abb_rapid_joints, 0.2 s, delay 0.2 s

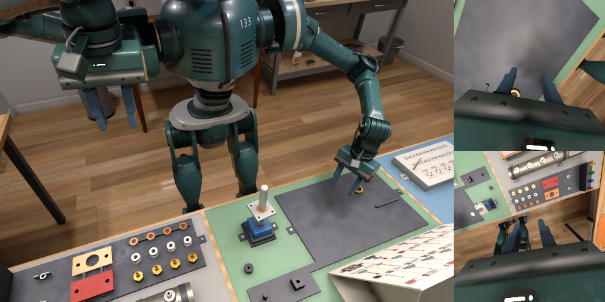R joints 139 53 -112 100 -61 106 48, 402 -286 1268, -1 -5 -100, -7 -100 5, 36. L joints 28 59 -44 105 -111 78 -37, 407 292 870, 4 -19 -98, -94 -33 3, 51. Torso joints 474. Base. Camera 812 -243 1539, -69 25 -68, 34 94 0
T_ROB_R: MoveAbsJ [139.2,53.4,-112.1,100.1,-60.9,105.8,48.4], vmax, fine, tool0;
T_ROB_R: g_MoveTo 35.5;
T_ROB_L: MoveAbsJ [27.9,58.8,-44.0,104.9,-111.3,78.3,-37.1], vmax, fine, tool0;
T_ROB_L: g_MoveTo 50.7;
Set_torso [473.9];
Set_base [0.0,0.0,0.0];

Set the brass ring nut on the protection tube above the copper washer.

T_ROB_L: MoveAbsJ [27.5,62.3,-45.7,100.2,-116.1,79.7,-36.4], vmax, fine, tool0;
Set_base [-0.1,0.0,0.0];
